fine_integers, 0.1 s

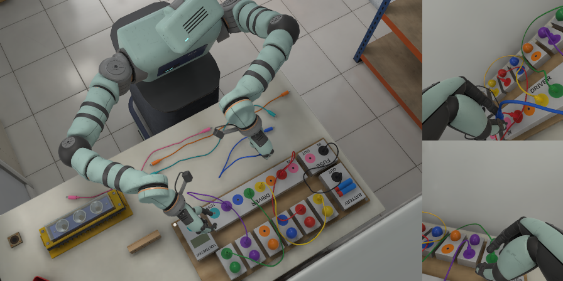R 713 -200 1005, 11 62 -78, 98 -17 0, 10, tips 13 23 105, 13 55 105, 6 36 63. L 624 20 1026, -4 15 -99, -97 -25 0, 1, tips 11 -29 104, 14 -48 106, 5 -38 53. Base. Camera 944 -320 2180, -34 19 -92, 50 86 -1
71287,-19989,100509,-20048,-16812,-7088,1045,1297,2279,10474,1294,5523,10496,555,3646,6254,62356,1970,102643,-24040,18581,1841,146,1120,-2880,10449,1358,-4794,10580,543,-3779,5327,0,0,0

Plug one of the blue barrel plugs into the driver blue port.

71329,-19753,100219,-20043,-16808,-7082,1067,1298,2289,10497,1285,5556,10502,552,3642,6283,63459,-213,102868,-24721,19455,-60,0,1327,-4251,9955,1567,-3475,10068,542,-3794,5288,16,-16,-3
